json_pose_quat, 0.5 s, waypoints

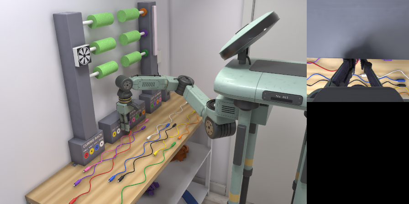R 700 75 64, 3 0 -100, 3 -100 0, 12. Base. Camera -66 1091 753, 46 -79 -40, -87 -49 -3
{"arm": {"position": [0.700, 0.075, 0.064], "rotation": [0.002, 1.000, 0.014, 0.014], "gripper": 0.012}, "base": [0.000, 0.000, 0.000]}

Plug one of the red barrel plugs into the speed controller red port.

{"arm": {"position": [0.699, 0.075, 0.064], "rotation": [0.002, 1.000, 0.014, 0.015], "gripper": 0.027}}
